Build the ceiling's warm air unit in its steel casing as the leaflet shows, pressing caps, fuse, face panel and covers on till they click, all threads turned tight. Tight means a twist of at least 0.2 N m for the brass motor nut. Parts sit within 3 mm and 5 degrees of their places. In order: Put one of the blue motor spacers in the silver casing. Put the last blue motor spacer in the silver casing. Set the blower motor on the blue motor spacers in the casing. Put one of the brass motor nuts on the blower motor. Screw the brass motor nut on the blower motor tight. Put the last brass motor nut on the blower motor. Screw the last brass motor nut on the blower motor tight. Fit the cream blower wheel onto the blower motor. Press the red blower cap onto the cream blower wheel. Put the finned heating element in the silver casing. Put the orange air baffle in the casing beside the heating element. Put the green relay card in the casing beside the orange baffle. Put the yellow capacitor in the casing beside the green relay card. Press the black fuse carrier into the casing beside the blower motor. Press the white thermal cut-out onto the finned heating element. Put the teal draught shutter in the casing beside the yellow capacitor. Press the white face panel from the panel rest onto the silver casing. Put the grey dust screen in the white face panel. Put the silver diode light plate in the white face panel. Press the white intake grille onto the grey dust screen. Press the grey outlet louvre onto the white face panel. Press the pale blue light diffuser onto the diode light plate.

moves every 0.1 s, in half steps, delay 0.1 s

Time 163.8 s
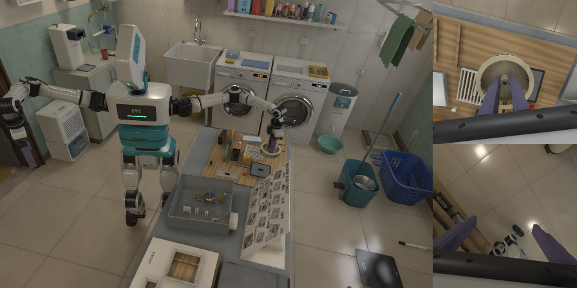C538 R305713476499600500442500582128e283661546 L595748554501600500511500401021e539685605

L416494427500550504500
L416494427500558504500
L416496427499562502500e510510476
L416494427499564502500e512510468
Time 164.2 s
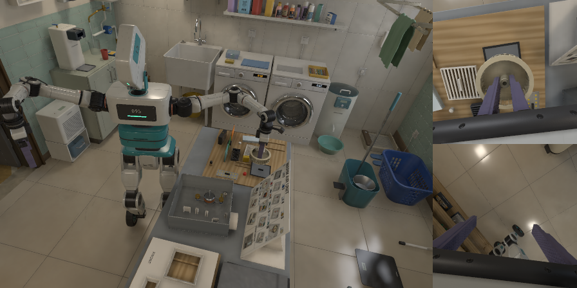C538 R305713476499600500442500582128e283661546 L577746538500600500474500404021e540685603

L418494428499564502500e514510460
L417494430499566502500e514512456
L418494428499566502500
L417494430500564500500
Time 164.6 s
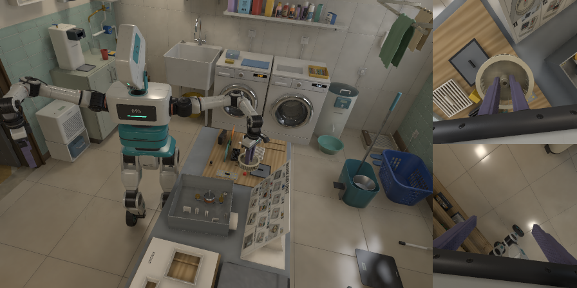C538 R305712476500600500442500582128e283661546 L559745522500600500431500428021e543687595

L418494428500562500500
L418494428499560502500
L418494428499556502500
L417494430500550500500
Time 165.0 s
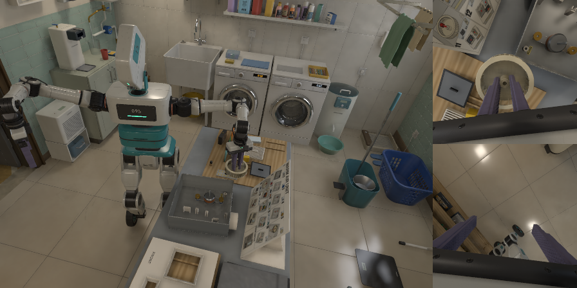C538 R305713476499600500442500582128e283661546 L540744506500600500405500468021e545690580

L417494430500544500500
L420496429499536502500
L422502430499528502500
L429510438500520500500e480508422
